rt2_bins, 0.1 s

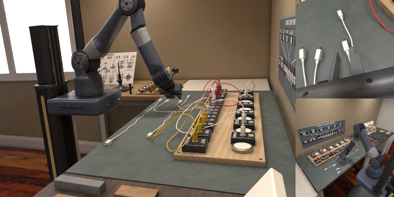R 472 152 868, 10 80 -59, 99 -13 -1, 21. Base. Camera 815 -1194 1187, -34 91 -22, 94 33 -7

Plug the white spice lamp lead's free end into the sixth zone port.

0 130 134 127 128 128 132 207 128 128 128
